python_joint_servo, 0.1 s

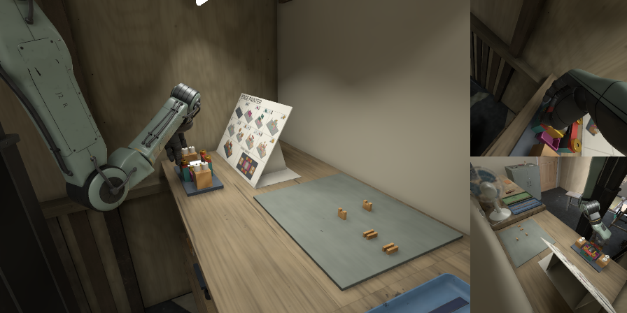R joints -53 3 117 33 -98 -50, 231 409 932, -1 2 -100, -42 91 2, 25, tips 23 35 148, 30 79 150, 8 79 150, -13 48 80. Torso joints 711. Base. Camera 383 -501 1277, 6 93 -37, 99 -9 -7
arm.servo_j([-0.930, 0.052, 2.043, 0.584, -1.705, -0.881])
arm.gripper.move(0.025)
arm.move_thumb(0.023, 0.035, 0.148)
arm.move_index(0.030, 0.079, 0.150)
arm.move_middle(0.008, 0.079, 0.150)
arm.move_ring(-0.013, 0.048, 0.080)
torso.move(0.711)
base.move(0.000, 0.000, 0.000)

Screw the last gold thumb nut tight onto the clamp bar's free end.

arm.servo_j([-0.926, 0.052, 2.042, 0.588, -1.705, -0.883])
arm.gripper.move(0.022)
arm.move_thumb(0.021, 0.036, 0.148)
arm.move_index(0.031, 0.078, 0.150)
arm.move_middle(0.008, 0.078, 0.150)
